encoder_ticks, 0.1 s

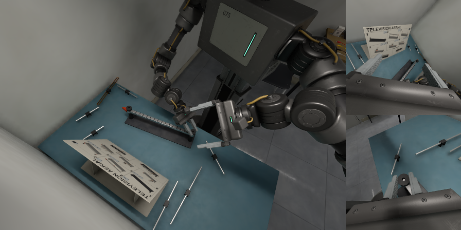R joints 27 12 -52 101 -61 -27 -142, 363 104 112, -4 79 -62, 100 5 0, 28. L joints 73 58 -54 140 -65 -20 -33, 495 189 415, 60 -57 -57, -42 -82 38, 107. Torso joints 859. Base. Camera 745 313 861, -40 -39 -83, -77 63 8
2355,2184,1451,3197,1351,1746,431,28,2884,2706,1436,3645,1311,1819,1677,107,859,0,0,2048

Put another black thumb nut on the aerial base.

2355,2184,1451,3196,1352,1746,430,46,2883,2706,1437,3644,1311,1819,1676,67,859,0,0,2048
